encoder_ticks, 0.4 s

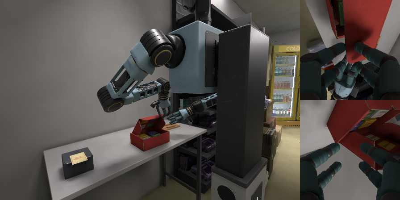R joints -12 65 -34 116 -62 7 40, 400 -161 134, 57 69 -45, -53 73 44, 31, tips 18 -23 131, 19 24 131, -19 23 131, -19 -23 131. L joints 47 25 -81 127 29 -83 -92, 351 -50 206, 38 -34 -86, 92 -1 40, 12, tips 19 14 131, 19 -14 131, -19 -14 131, -19 14 131. Torso joints 828. Base. Camera -292 536 398, 80 -59 -11, -60 -80 -3
1907,2786,1656,3367,1347,2129,2501,31,18,-23,131,19,24,131,-19,23,131,-19,-23,131,2587,2338,1126,3490,2376,1100,998,12,19,14,131,19,-14,131,-19,-14,131,-19,14,131,828,0,0,2048

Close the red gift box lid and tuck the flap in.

2366,2568,1506,2963,1326,2650,2729,31,18,-24,131,19,24,131,-19,23,132,-19,-24,131,2587,2340,1128,3488,2380,1103,996,12,19,15,131,19,-13,131,-19,-14,131,-19,15,130,827,0,0,2048
